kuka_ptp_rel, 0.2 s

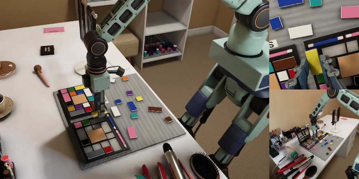R joints 10 56 4 80 -6 45 -4, 607 -77 64, -1 -1 -100, -1 100 -1, 26. Torso joints 367. Base. Camera 832 635 732, -37 -70 -61, -90 43 5

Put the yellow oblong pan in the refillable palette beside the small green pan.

PTP_REL {A1 -0.69, A2 1.49, A3 -0.03, A4 -1.92, A5 0.19, A6 0.26, A7 0.90}
GRIP(22.7)
